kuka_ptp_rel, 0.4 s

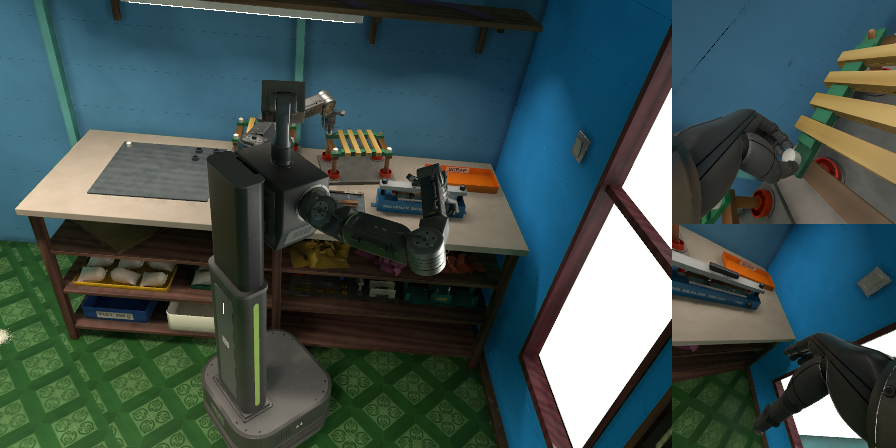R joints 137 79 -121 128 78 -73 50, 451 -301 276, 0 0 -100, 100 0 0, 81, tips 13 -10 103, 18 89 104, 3 90 105, -11 90 102, -24 88 86. L joints 76 49 -62 51 48 -68 41, 663 511 168, 0 0 -100, -78 -63 0, 15, tips 12 -25 104, 18 -53 106, 4 -52 105, -10 -46 102, -24 -47 92. Torso joints 698. Base. Camera -687 -1076 1184, 54 60 -59, 78 -62 8

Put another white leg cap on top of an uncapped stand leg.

R: PTP_REL {A1 -0.03, A2 -0.09, A3 -0.01, A4 -0.06, A5 0.01, A6 0.04, A7 0.03}
L: PTP_REL {A1 -0.29, A2 -0.11, A3 0.04, A4 -0.25, A5 -0.05, A6 0.36, A7 -0.01}
L: GRIP(0.3)
L: SET_thumb({thumb_x -0.5, thumb_y 3.0, thumb_z 1.4})
L: SET_middle({middle_x -0.2, middle_y 0.9, middle_z -0.9})
